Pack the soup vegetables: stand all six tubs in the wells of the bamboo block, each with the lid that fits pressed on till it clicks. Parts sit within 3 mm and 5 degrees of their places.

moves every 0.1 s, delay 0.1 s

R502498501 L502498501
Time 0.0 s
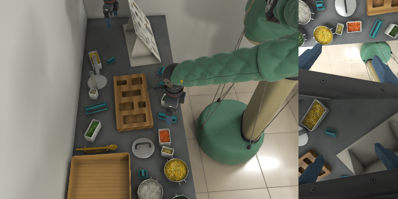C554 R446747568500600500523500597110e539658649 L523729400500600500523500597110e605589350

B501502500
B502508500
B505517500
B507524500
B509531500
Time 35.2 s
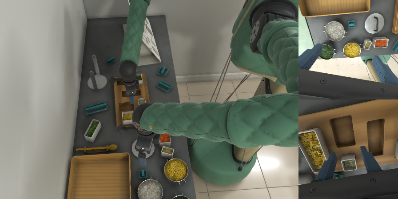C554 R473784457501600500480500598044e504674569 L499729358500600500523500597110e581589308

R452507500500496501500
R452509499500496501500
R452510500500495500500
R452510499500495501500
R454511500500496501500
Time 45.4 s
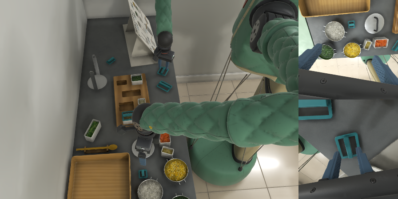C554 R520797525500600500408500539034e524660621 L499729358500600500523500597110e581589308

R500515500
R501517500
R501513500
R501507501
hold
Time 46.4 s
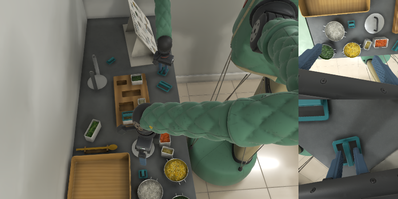C554 R520805525500600500408500539013e523666619 L499729358500600500523500597110e581589308

R501497501
R500488500500501500500
R498479499500503500500e497486497
R491472494500508500500e496481497
R483468489500513501500
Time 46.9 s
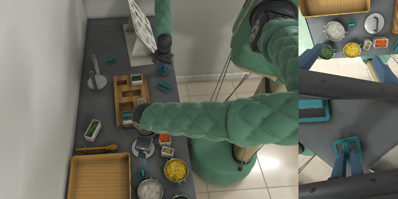C554 R520800524500600500409500541011e523663619 L499729358500600500523500597110e581589308

R478472486500517500500
R478481485500518500500
R477485485500518500500
R477489486500517500500
R477491485499518500500
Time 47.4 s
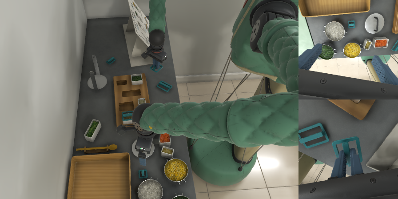C554 R508788517500600500425500566011e521657617 L499729358500600500523500597110e581589308

R477492485500518501500
R477492485500519501500
R477493485500518501500
R477495485500518500500
R477495485499518500500e491506483
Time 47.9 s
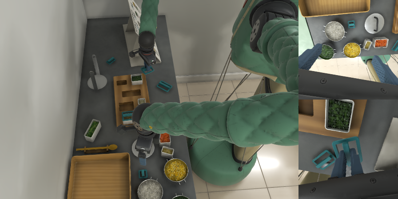C554 R495785509500600500451500587011e518660612 L499729358500600500523500597110e581589308

R478496486499517501500e491506482
R478496486500517501500
R483499489500514500500
R488502492500511500500
R493506496500506501500
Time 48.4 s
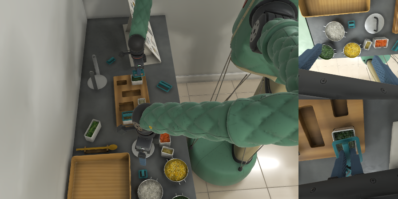C554 R483784501500600500480500598011e515662605 L499729358500600500523500597110e581589308

R498509498500502501500
R501506500
hold
R501499501
hold
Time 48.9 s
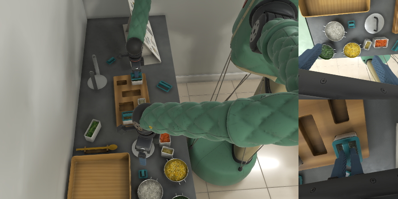C554 R481787500500600500485500599011e514665603 L499729358500600500523500597110e581589308

R501499500
R501500500
R501501500
R501503500
R501504501
R502504501
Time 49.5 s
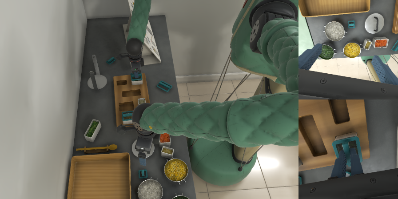C554 R481788499500600500485500599011e514666602 L499729358500600500523500597110e581589308

R501504501
R501505501
R501505501
R501507501
R501509501
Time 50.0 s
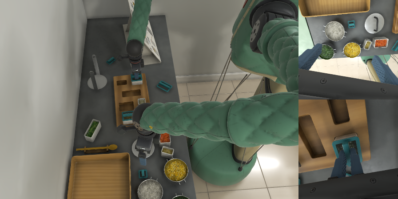C554 R481790500500600500485500599011e514668602 L499729358500600500523500597110e581589308

R501511501
R501499501
hold
hold
hold
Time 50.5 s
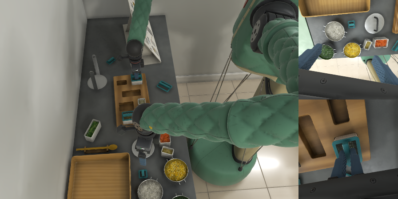C554 R481790500500600500485500599011e514668602 L499729358500600500523500597110e580590308

hold
hold
R502499500500500500519
hold
hold
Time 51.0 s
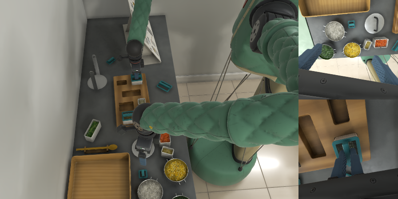C554 R481790500500600500485500599011e514668602 L499729358500600500523500597110e581589308

hold
hold
hold
R502494502 L503500503500498500500
R503483505 L504505506500494500500
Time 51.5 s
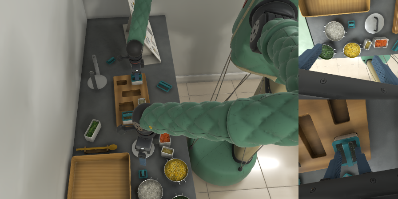C554 R481790499500600500485500599030e514668602 L499729358500600500522500597110e581589308

R505470508 L506510510500490500500
R507458511 L507513514500486500500
R509450513 L508516516500484500500
R509446514e508466517 L508518517500482501500
R509444514e509464517 L509519519500481500466
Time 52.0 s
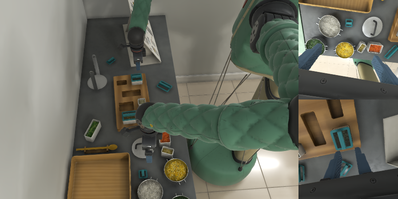C554 R484771504500600500485500599030e517657609 L502736364501600500499500600110e577594307

R510445514e511466518 L509519519500481500500
R509445515e512469516 L508518518499481500500
R509447514e513471516 L508519518500481500500
R509445514e515470517 L509518518500481500500
R509445514e515470514 L509518518500482501500
